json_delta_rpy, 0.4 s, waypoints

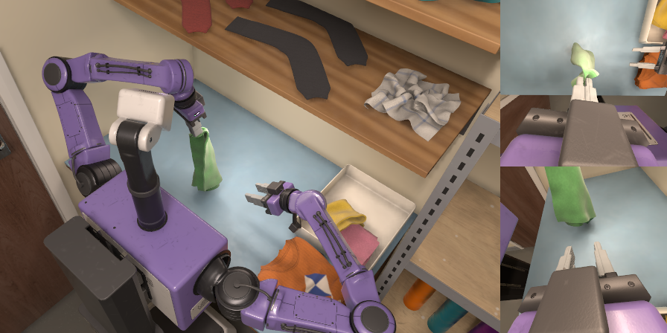R 376 -49 172, -2 87 -50, 100 2 0, 39. L 332 141 340, 20 -5 -98, -16 -99 2, 4. Base. Camera -241 -493 1189, 51 39 -76, 64 -77 4

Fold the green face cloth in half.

{"right": {"position": {"x": -0.8, "y": 12.6, "z": 2.7}, "rotation": {"roll": 0.8, "pitch": 0.1, "yaw": -1.9}}, "left": {"position": {"x": -2.5, "y": 3.4, "z": -0.5}, "rotation": {"roll": -1.7, "pitch": 3.1, "yaw": 20.6}, "grip": 0.06}}
